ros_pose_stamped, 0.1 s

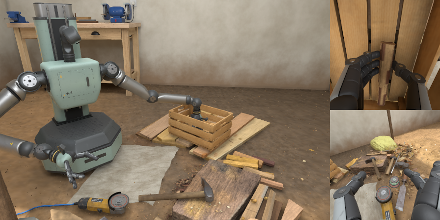R 593 -140 312, 79 59 -17, 57 -80 -18, 89, tips 0 -54 145, 23 103 129, 0 52 147, -23 96 135. L 402 768 111, 7 1 -100, 17 -98 0, 23, tips 0 22 144, 23 -19 146, 0 -19 146, -23 -19 147. Camera 1431 -366 922, -72 57 -39, 62 78 0
right_pose: {position: {x: 0.5926, y: -0.1404, z: 0.3121}, orientation: {x: -0.745, y: -0.177, z: -0.589, w: 0.258}}
right_gripper: {position: 0.0891}
right_thumb: {thumb_x: 0.0000, thumb_y: -0.0544, thumb_z: 0.1452}
right_index: {index_x: 0.0230, index_y: 0.1027, index_z: 0.1290}
right_middle: {middle_x: 0.0000, middle_y: 0.0524, middle_z: 0.1465}
right_ring: {ring_x: -0.0230, ring_y: 0.0956, ring_z: 0.1351}
left_pose: {position: {x: 0.4023, y: 0.7675, z: 0.1115}, orientation: {x: -0.996, y: -0.087, z: -0.037, w: 0.001}}
left_gripper: {position: 0.0234}
left_thumb: {thumb_x: 0.0000, thumb_y: 0.0220, thumb_z: 0.1442}
left_index: {index_x: 0.0230, index_y: -0.0189, index_z: 0.1462}
left_middle: {middle_x: 0.0000, middle_y: -0.0190, middle_z: 0.1462}
left_ring: {ring_x: -0.0230, ring_y: -0.0190, ring_z: 0.1466}

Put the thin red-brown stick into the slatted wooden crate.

right_pose: {position: {x: 0.5925, y: -0.1403, z: 0.3121}, orientation: {x: -0.745, y: -0.177, z: -0.589, w: 0.258}}
right_gripper: {position: 0.0895}
right_thumb: {thumb_x: 0.0000, thumb_y: -0.0542, thumb_z: 0.1451}
right_index: {index_x: 0.0230, index_y: 0.1023, index_z: 0.1295}
right_middle: {middle_x: 0.0000, middle_y: 0.0528, middle_z: 0.1465}
right_ring: {ring_x: -0.0230, ring_y: 0.1005, ring_z: 0.1308}
left_pose: {position: {x: 0.4024, y: 0.7679, z: 0.0929}, orientation: {x: -0.995, y: -0.087, z: -0.038, w: 0.004}}
left_gripper: {position: 0.0085}
left_thumb: {thumb_x: 0.0000, thumb_y: -0.0011, thumb_z: 0.1351}
left_index: {index_x: 0.0230, index_y: -0.0059, index_z: 0.1420}
left_middle: {middle_x: 0.0000, middle_y: -0.0065, middle_z: 0.1423}
left_ring: {ring_x: -0.0230, ring_y: -0.0045, ring_z: 0.1409}
